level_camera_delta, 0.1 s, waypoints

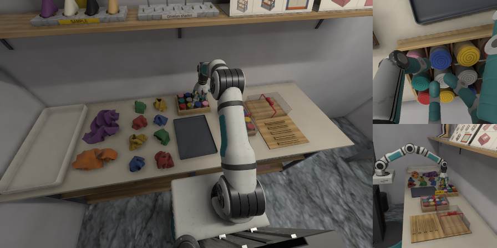R 105 718 757, -1 100 2, -58 -2 81, 28, tips 0 -23 145, 110 -36 132, 13 18 145, -13 17 145, -109 -35 133. Base. Camera 854, 0 81 59, 100 0 0

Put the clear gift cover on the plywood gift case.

R620490510502450498507t500497502i503499497m503503501r497504501l495499495 B501501500
